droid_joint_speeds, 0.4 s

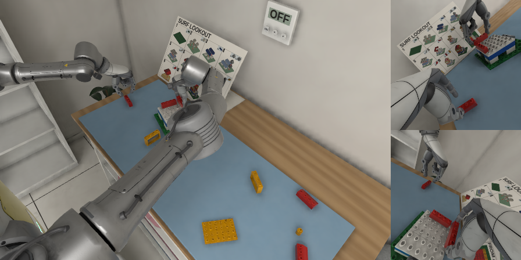R joints 92 16 -104 39 -39 41 138, 755 135 896, 0 0 -100, 43 90 0, 38, tips 12 13 134, 17 86 135, 7 49 68, -11 47 60. L joints 36 70 -40 111 58 -58 31, 657 367 870, 0 0 -100, -96 30 0, 16, tips 15 -28 134, 16 -73 136, 7 -47 80, -11 -43 71. Torso joints 659. Base. Camera 182 -453 1585, 51 46 -73, 66 -75 0

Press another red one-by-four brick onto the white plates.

[0.00, 0.02, 0.00, 0.03, -0.01, -0.01, 0.01, 0.78, 0.000, 0.000, 0.000, 0.000, 0.000, 0.000, 0.000, 0.000, 0.000, 0.000, 0.000, 0.000, 0.01, -0.01, 0.00, 0.00, -0.01, -0.01, 0.01, 0.85, 0.000, 0.000, 0.000, 0.000, 0.000, 0.000, 0.000, 0.000, 0.000, 0.000, 0.000, 0.000, 0.000, 0.000, 0.000, 0.000]
